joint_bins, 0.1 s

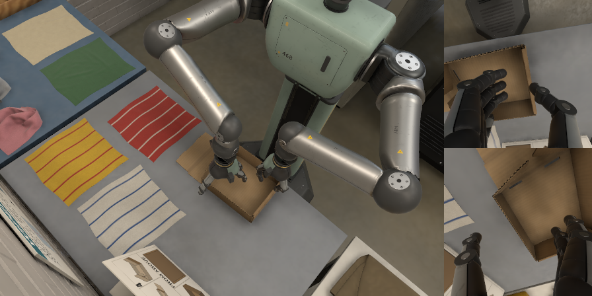R joints 96 14 -112 102 -66 2 23, 464 -17 115, -1 5 -100, -91 42 3, 125, tips 0 -75 145, 23 83 143, 0 67 149, -23 74 147. L joints 92 28 -112 130 -72 -12 82, 349 108 107, 1 -2 -100, 31 95 -1, 40, tips 0 29 145, 23 -28 146, 0 -28 147, -23 -25 146. Torso joints 788. Base. Camera 917 223 1202, -44 -25 -86, -61 78 8

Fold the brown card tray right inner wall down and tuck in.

128 137 128 135 127 124 137 255 128 128 128 128 128 128 128 129 128 128 128 128 128 126 128 128 128 128 119 81 128 128 128 128 128 128 128 128 128 128 128 128 128 128 128 128
